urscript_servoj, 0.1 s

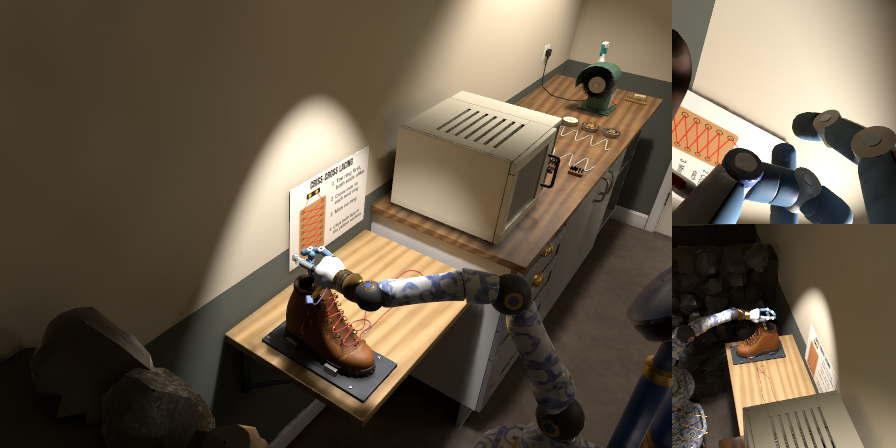R joints 15 29 41 81 66 -44 -77, 779 31 1098, 95 -30 -12, 11 -4 99, 24, tips 0 29 97, 13 8 147, -13 8 147. Torso joints 328. Base. Camera 121 1125 2038, 38 -75 -54, -87 -48 5
servoj([0.2681, 0.5141, 0.7169, 1.4171, 1.1577, -0.7651, -1.3450])
rq_move(212)
set_thumb([0.000, 0.029, 0.097])
set_index([0.013, 0.008, 0.147])
set_middle([-0.013, 0.008, 0.147])
set_torso([0.328])
set_base([0.000, 0.000, 0.0000])

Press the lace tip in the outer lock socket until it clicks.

servoj([0.2612, 0.5327, 0.7023, 1.4355, 1.0760, -0.7804, -1.2719])
rq_move(215)
set_thumb([0.000, 0.026, 0.101])
set_index([0.014, 0.008, 0.147])
set_middle([-0.014, 0.008, 0.147])
set_base([0.000, 0.000, -0.0001])
